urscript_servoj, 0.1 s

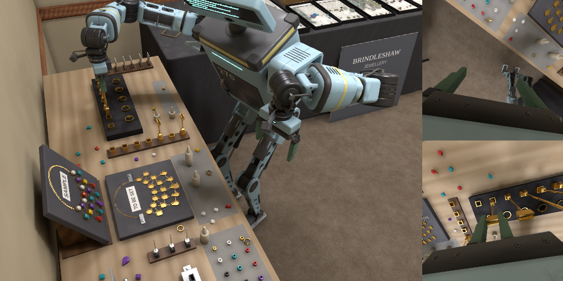R joints 138 47 -103 90 -77 91 -118, 557 -293 197, 3 0 -100, -36 -93 -1, 24. L joints 21 112 27 112 117 -99 30, 382 428 290, 0 0 -100, 0 -100 0, 110. Torso joints 393. Base. Camera 1048 871 1033, -50 -54 -68, -74 67 2
servoj([2.4115, 0.8177, -1.7922, 1.5653, -1.3503, 1.5903, -2.0515]) # right
rq_move(200) # right
servoj([0.3674, 1.9466, 0.4736, 1.9471, 2.0492, -1.7310, 0.5293]) # left
rq_move(0) # left
set_torso([0.393])
set_base([0.000, 0.000, 0.0000])

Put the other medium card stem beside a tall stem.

servoj([2.4068, 0.8132, -1.7931, 1.5570, -1.3485, 1.5915, -2.0554]) # right
rq_move(255) # right
set_base([0.000, 0.000, -0.0002])
